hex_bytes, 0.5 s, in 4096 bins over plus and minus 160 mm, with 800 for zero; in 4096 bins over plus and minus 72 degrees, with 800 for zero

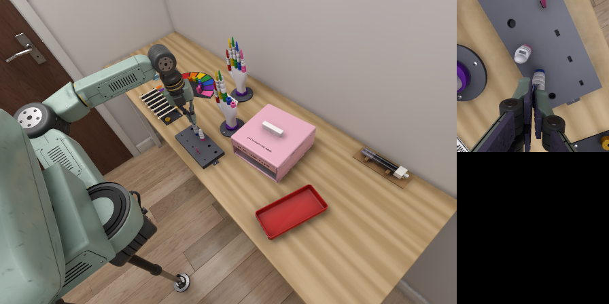R -229 602 639, 9 100 1, -98 9 -15, 1. Base. Camera 1495, -12 79 60, 99 15 0

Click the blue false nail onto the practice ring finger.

80180D89D800800800FFA800800800
